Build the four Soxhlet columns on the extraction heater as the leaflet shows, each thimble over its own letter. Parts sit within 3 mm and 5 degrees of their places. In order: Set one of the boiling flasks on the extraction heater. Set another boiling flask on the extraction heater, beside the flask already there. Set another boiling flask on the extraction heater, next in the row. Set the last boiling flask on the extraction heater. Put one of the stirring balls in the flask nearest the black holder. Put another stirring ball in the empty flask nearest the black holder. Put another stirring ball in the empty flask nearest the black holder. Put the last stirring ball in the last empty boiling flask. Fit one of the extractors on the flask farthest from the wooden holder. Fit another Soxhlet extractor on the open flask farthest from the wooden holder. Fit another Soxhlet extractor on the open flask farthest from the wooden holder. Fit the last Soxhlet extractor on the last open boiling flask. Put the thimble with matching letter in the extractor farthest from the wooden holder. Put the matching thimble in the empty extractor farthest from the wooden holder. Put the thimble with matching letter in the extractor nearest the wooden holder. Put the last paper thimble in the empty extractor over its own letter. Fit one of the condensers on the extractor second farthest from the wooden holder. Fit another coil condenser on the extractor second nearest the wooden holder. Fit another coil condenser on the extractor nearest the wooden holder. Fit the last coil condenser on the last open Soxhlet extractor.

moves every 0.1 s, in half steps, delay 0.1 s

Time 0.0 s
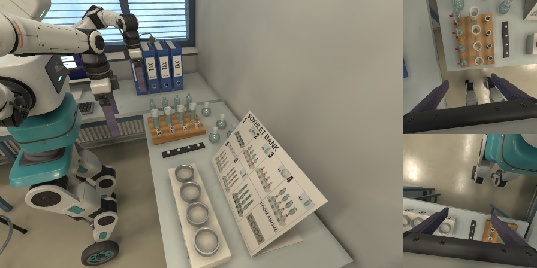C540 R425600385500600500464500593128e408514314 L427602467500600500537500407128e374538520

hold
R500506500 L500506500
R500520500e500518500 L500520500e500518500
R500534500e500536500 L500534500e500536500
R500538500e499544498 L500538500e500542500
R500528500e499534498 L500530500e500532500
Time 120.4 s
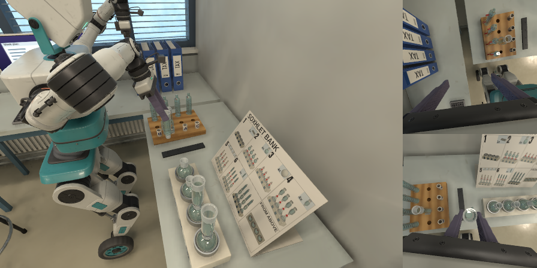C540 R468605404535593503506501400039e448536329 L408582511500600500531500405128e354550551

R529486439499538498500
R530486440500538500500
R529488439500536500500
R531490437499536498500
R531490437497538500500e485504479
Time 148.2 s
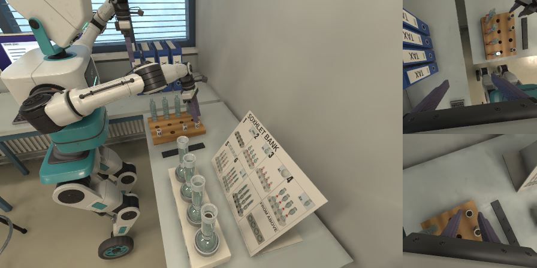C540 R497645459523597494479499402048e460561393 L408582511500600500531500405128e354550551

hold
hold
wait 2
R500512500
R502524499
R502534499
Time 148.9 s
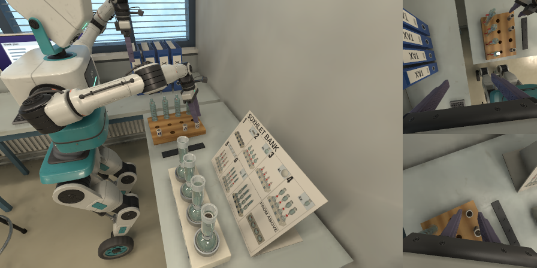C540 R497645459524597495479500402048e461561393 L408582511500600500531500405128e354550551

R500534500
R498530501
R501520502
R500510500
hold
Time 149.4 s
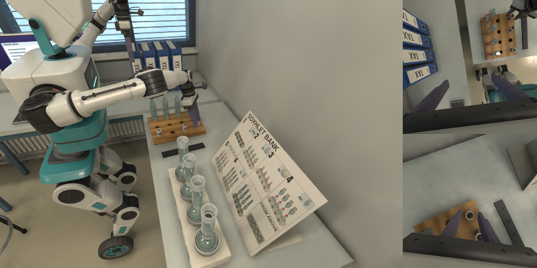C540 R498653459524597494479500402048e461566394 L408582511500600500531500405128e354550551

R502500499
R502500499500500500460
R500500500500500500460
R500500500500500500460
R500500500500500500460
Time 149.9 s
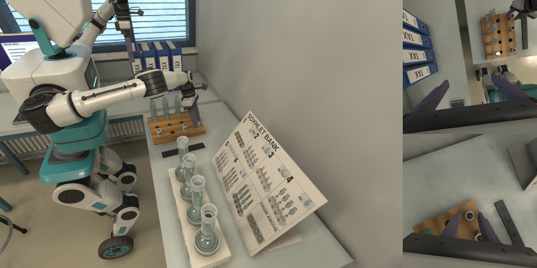C540 R498654459524597495479500402035e461566394 L408582511500600500531500405128e354550551

R500500500500500500476
hold
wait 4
R500484500
R500466500
R499448493
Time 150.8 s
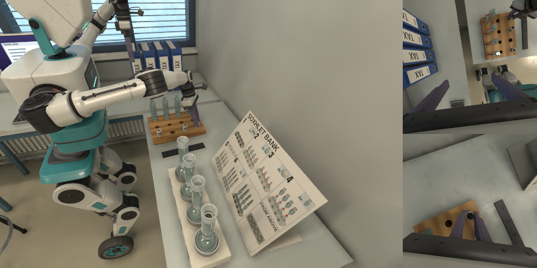C540 R498653459524597495479500402024e461565394 L408582511500600500531500405128e354550551

R500438482
R502434453500506500500e505446451
R502434428500510500500
R501438412500510503500
R502444407500512503500
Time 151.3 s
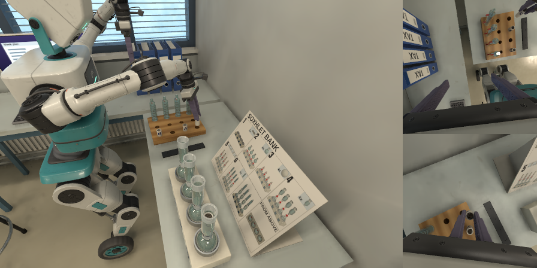C540 R498636450525597494475501403024e462553383 L408582511500600500531500405128e354550551

R502446407498512501500
R502446407497512500500
R503446405498512501500
R502448404498514501500
R503448405498514501500
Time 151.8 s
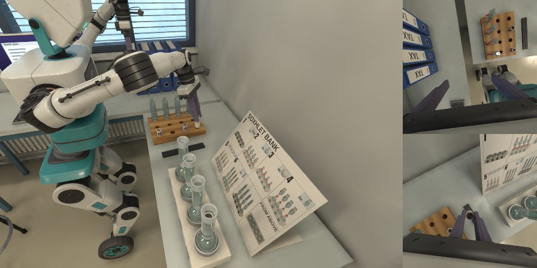C540 R498621424524597492465501406024e461543359 L408582511500600500531500405128e354550551

R503446405498512501500e473476425
R502446407498512501500
R502446407497512500500
R502448404497512500500
R502450404498512501500
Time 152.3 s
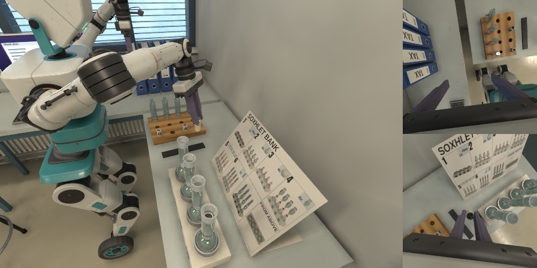C540 R499606399523597489455501411024e454538337 L408582511500600500531500405128e354550551

R502452404498512501500
R504454402497512500500
R504458400497514500500
R504462400499514498500e462508446
R503468398499512498500
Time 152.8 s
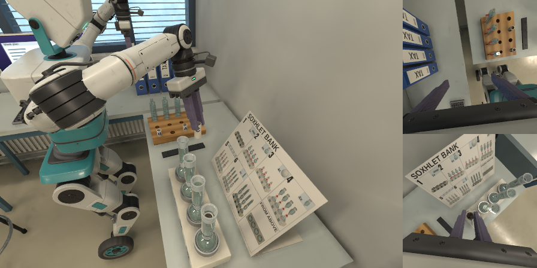C540 R499593372521597486445500417024e444540319 L408582511500600500531500405128e354550551

R503474395497512500500
R503484392498512501500
R503490392498512501500
R503496398497510500500
R502504409497508500500
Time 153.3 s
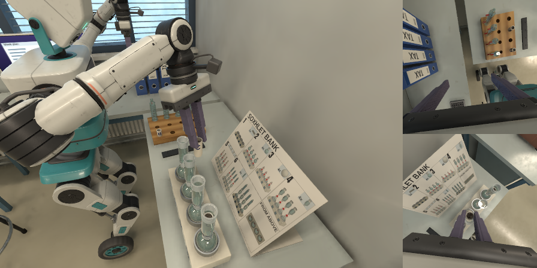C540 R499587344519597485436501423024e435547305 L408582511500600500531500405128e354550551

R502514438497506500500
R503522466
R501516486
hold
hold
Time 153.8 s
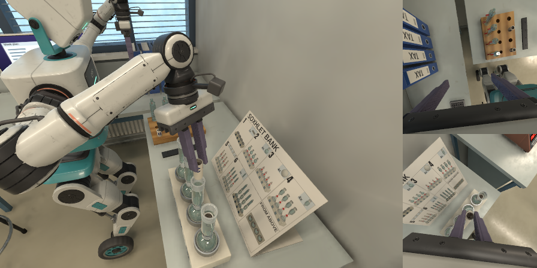C540 R499591329519597482433500426024e431554300 L408582511500600500531500405128e354550551

hold
hold
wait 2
R501516502
R501534502
R500550500e491516489
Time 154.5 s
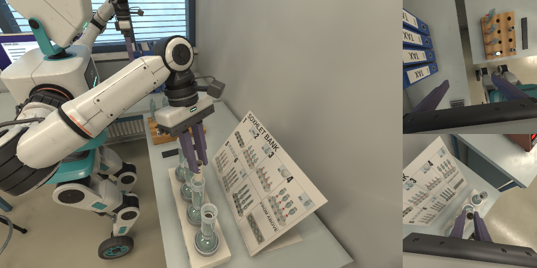C540 R500593329519597482433500426024e431554300 L408582511500600500531500405128e354550551

R500556500
R498548501
R497534500503500500524
R500516500
R500504500500500500500
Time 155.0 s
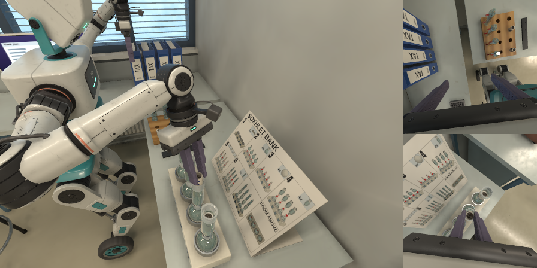C540 R499605329519597483433500426024e429559297 L408582511500600500531500405128e354550551

R500500500
hold
hold
hold
hold
R499488511
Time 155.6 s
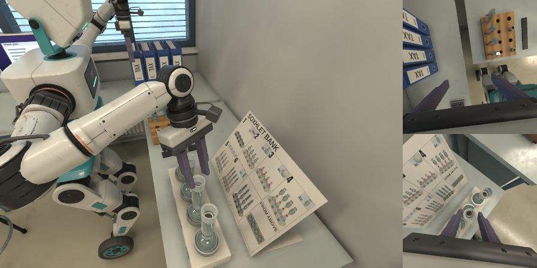C540 R499605329519597483433500426048e429559297 L408582511500600500531500405128e354550551

R495476528
R491474560500498500500
R486482588
R483488604500496500500e532452541
R483492609500494500500e533448548
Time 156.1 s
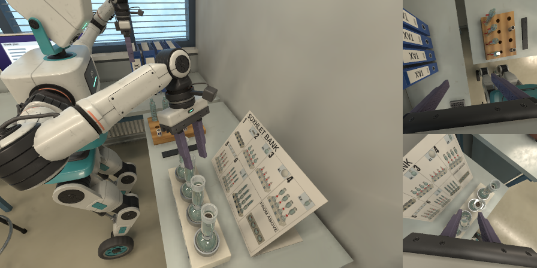C540 R497600344519597483434500425048e433554302 L408582511500600500531500405128e354550551

R483496609501492502500e534452552
R483500609501492502500e536458558
R484504611503494500500e536462564
R484510611503494500500e534466568
R483516609503492500500
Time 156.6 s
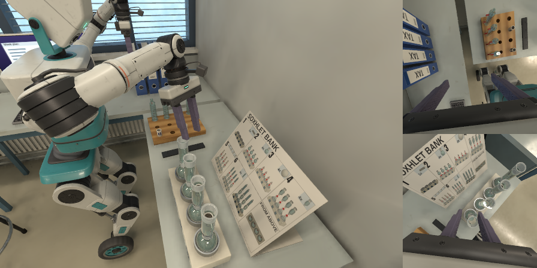C540 R493600374520597484438499421048e443541317 L408582511500600500531500405128e354550551

R483526606501492502500
R483536604501492502500
R485542602503494500500
R485546600503494500500
R485550597503492500500e526502583
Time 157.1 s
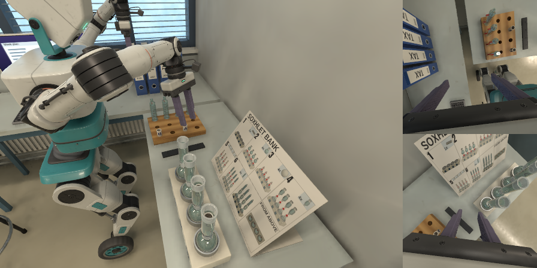C540 R489609403520597485443499418048e453536338 L408582511500600500531500405128e354550551

R485556597503492500500
R485558594502494499500
R487558593502494499500
R487558593503492500500
R487560593503492500500
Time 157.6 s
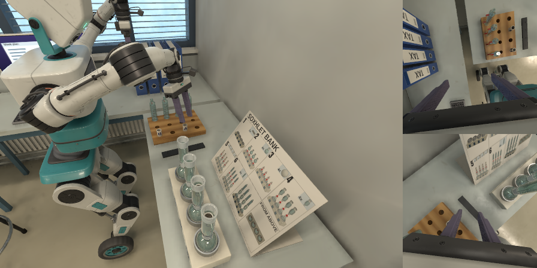C540 R485624429521597487449499414048e460540363 L408582511500600500531500405128e354550551

R487560590502492499500
R487562584502494499500
R488562573500494500500
R495552549
R498538525
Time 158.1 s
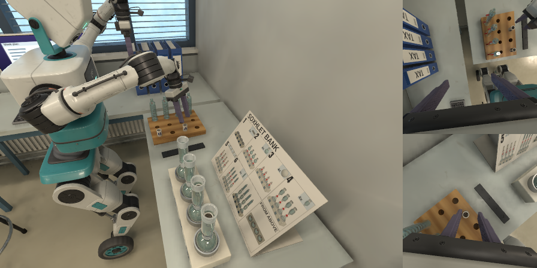C540 R481642452521597488454499411048e460553389 L408582511500600500531500405128e354550551

R501520510
hold
hold
hold
hold
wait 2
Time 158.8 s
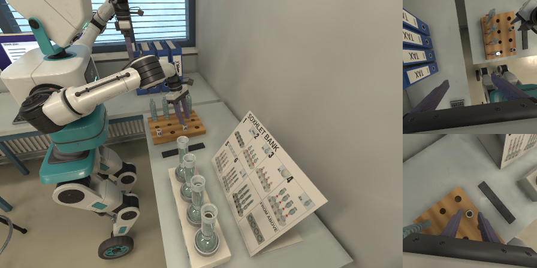C540 R481644453521597488454499411048e460554390 L408582511500600500531500405128e354550551

R500512500
R500524500
R500534500
R500536497
R499530498
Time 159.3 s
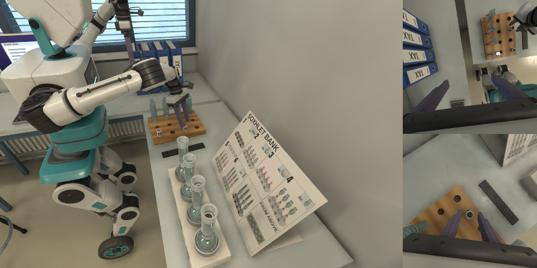C540 R481650453521597488454499411048e461557391 L408582511500600500531500405128e354550551

R500520500
R501510502
hold
hold
R499500498502500499460
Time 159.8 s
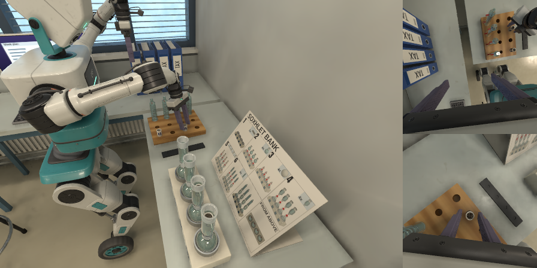C540 R481654453521597488454499411048e461559392 L408582511500600500531500405128e354550551

R499500498502500499460
R500498500501500502460
R501500502501500502465
R500500500500500500500
hold
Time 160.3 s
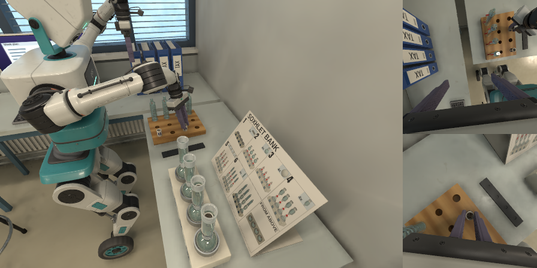C540 R481654453521597489454500411024e461559391 L408582511500600500531500405128e354550551

hold
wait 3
R500484500
R502466499
R501446492e495464488
R502434480
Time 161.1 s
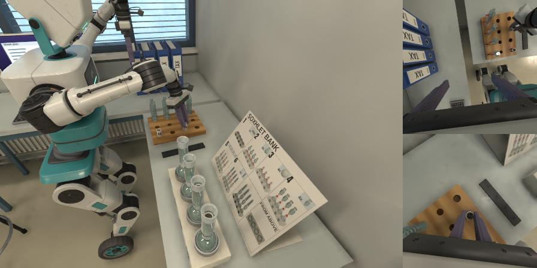C540 R481650453522597489454501411024e461557390 L408582511500600500531500405128e354550551

R504426455
R504426431
R505426420
R505428417
R505430417
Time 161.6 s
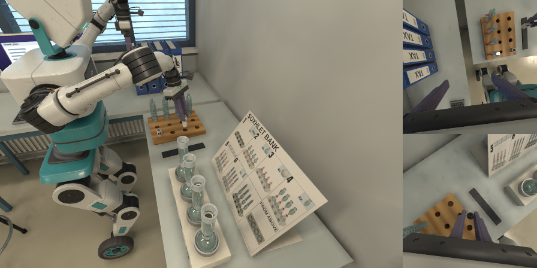C540 R482631439522597490454501411024e461544374 L408582511500600500531500405128e354550551

R507430415497500500500
R506430414
R506430414
R507430415
R506432414e468482425
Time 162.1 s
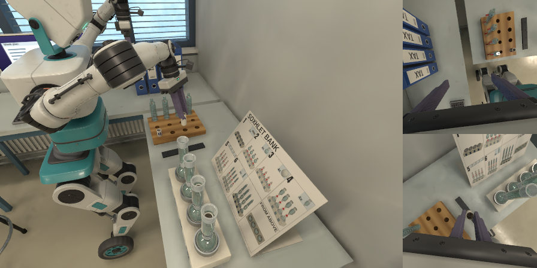C540 R483611416523597490455501411024e456536350 L408582511500600500531500405128e354550551

R507434413
R507436410497502500500
R508442407
R506450405
R507464403
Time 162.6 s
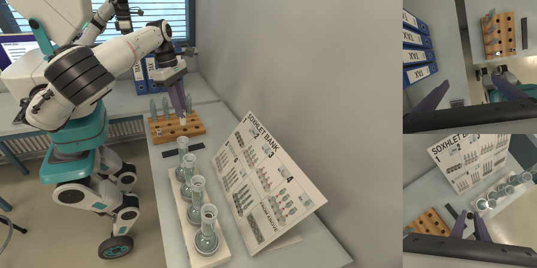C540 R485594392523597489454501411024e446534328 L408582511500600500531500405128e354550551

R508478407e467524436
R507500434e475520455
R503514463
R503514485
hold
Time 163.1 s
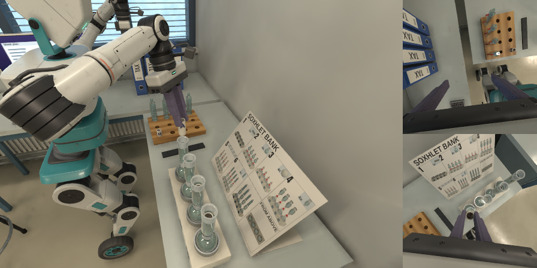C540 R486590372522597489454500411024e439540314 L408582511500600500531500405128e354550551

hold
hold
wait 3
R497516500
R497534500
R500552500
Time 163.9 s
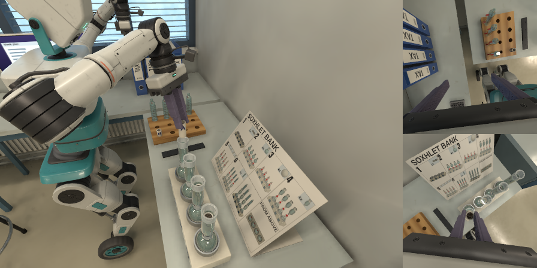C540 R486592372523597488454500411024e439541313 L408582511500600500531500405128e354550551

R501558502
R500548500
R499532498500500500524
R498516501
hold
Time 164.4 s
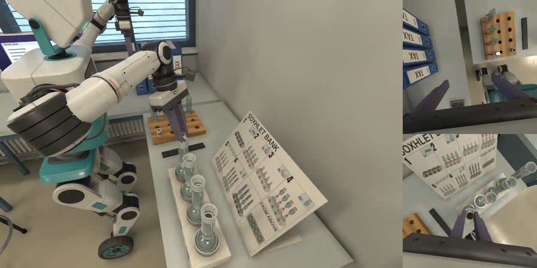C540 R486604372522597488454500411024e441546311 L408582511500600500531500405128e354550551

R500500500
hold
hold
hold
hold
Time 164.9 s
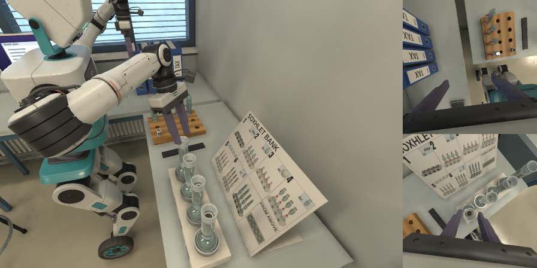C540 R486605372522597488454500411048e441546311 L408582511500600500531500405128e354550551

R495488510
R488480520
R475486545e509470529
R463502568e518464543
R457518579e525468555
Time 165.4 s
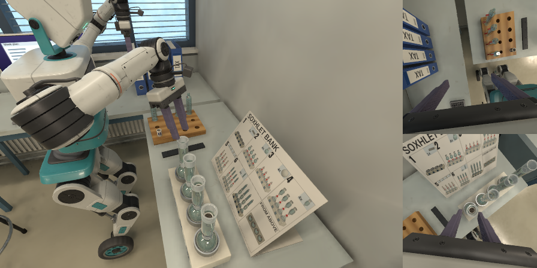C540 R483602377522597488454500411048e442542315 L408582511500600500531500405128e354550551

R455532580e529474562
R455540580e530478566
R457546579e531484571
R458552577e531490576
R458554575e528494579
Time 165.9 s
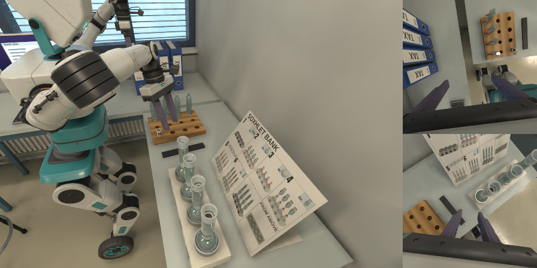C540 R471611399523597487454499411048e450535333 L408582511500600500531500405128e354550551

R458554575e526498583
R458554575e523504586
R458554575503498503500e518510589
R458554575
R458554575503500500500
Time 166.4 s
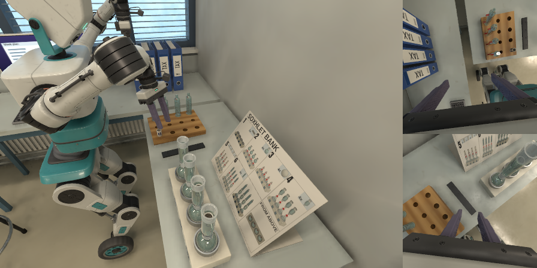C540 R460626419522597488454499411048e457535358 L408582511500600500531500405128e354550551

R458554575
R462552569
R467550557
R478542539
R488532520
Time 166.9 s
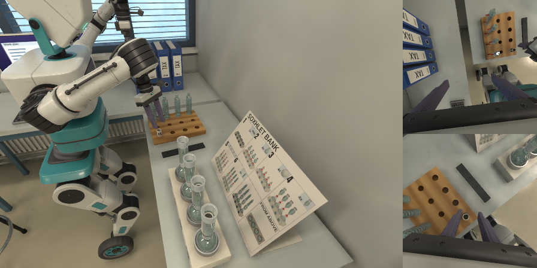C540 R450640438522597488454500411048e458542382 L408582511500600500531500405128e354550551

R496516508
hold
R500500500
hold
hold
hold
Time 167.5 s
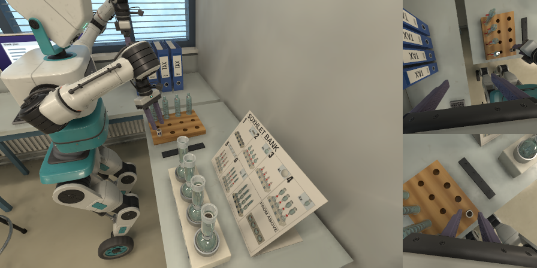C540 R448645441522597489454500411048e458544386 L408582511500600500531500405128e354550551

hold
R500512500
R500524500
R500534500
R502536499
R499530498
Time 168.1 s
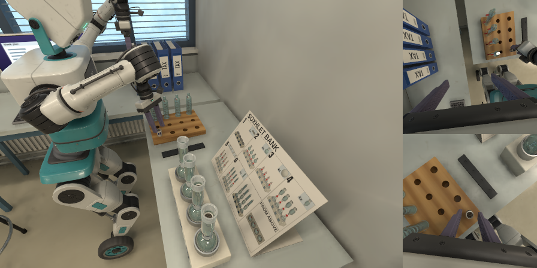C540 R448650441522597489454500411048e458547388 L408582511500600500531500405128e354550551

R500520500
R500510500
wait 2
R500500500500500500460
R500500500500500500460
R500500500500500500460
hold
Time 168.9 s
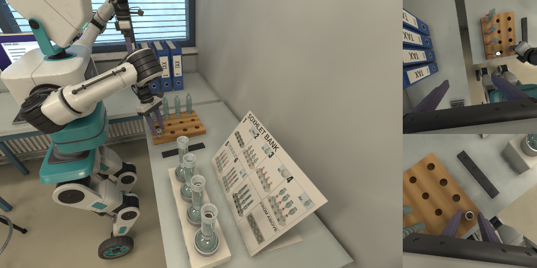C540 R448654441522597489454500411048e459550389 L408582511500600500531500405128e354550551

R500500500500500500463
hold
hold
hold
R500484500
R502466499
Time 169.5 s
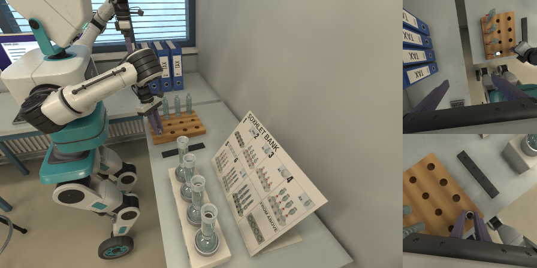C540 R448653441522597489454500411024e459549389 L408582511500600500531500405128e354550551

R503448495
R507436486
R517426464
R527422445e497452419
R532424433
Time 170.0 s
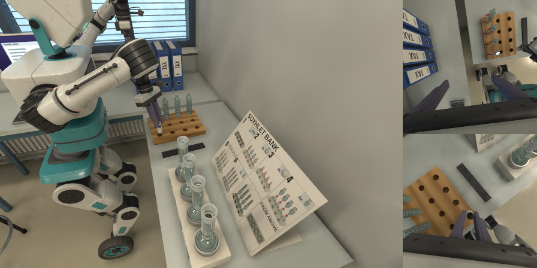C540 R451637435522597489454501411024e458541380 L408582511500600500531500405128e354550551

R534428429
R537430426
R537430426
R537432426
R538432428
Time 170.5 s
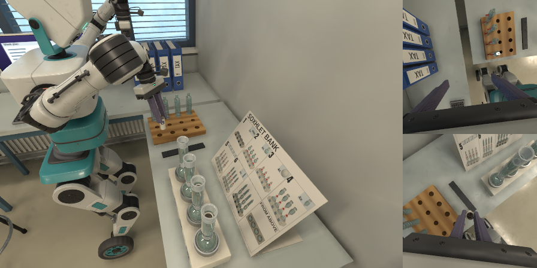C540 R460617416522597490455501411024e455533353 L408582511500600500531500405128e354550551

R539432425
R539432425
R539436425e466502429
R540438424
R542444420
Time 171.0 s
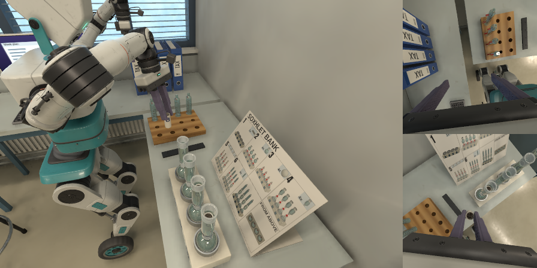C540 R470599395521597490455501411024e447534330 L408582511500600500531500405128e354550551

R544450416
R546460411497500497500
R546468409
R549480406e474528454
R550490405
